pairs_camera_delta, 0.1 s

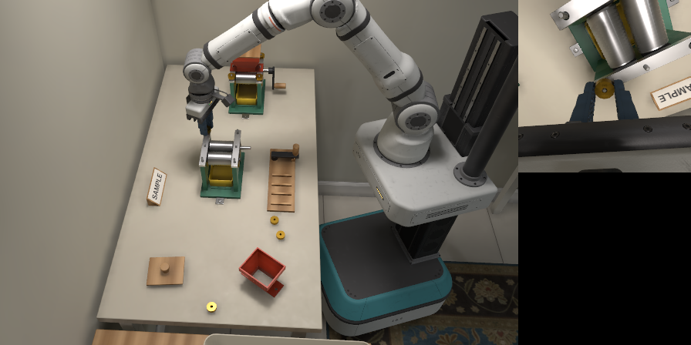R -153 -131 1393, 1 63 77, -42 71 -57, 24. Base. Camera 1142, -1 -63 -77

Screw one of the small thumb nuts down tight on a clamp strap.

position x=+0 y=+1 z=+2 rotation rx=+0.0 ry=+0.1 rz=-0.1 grip=-24 | base forward=+0 left=+0 turn_left=+0.0
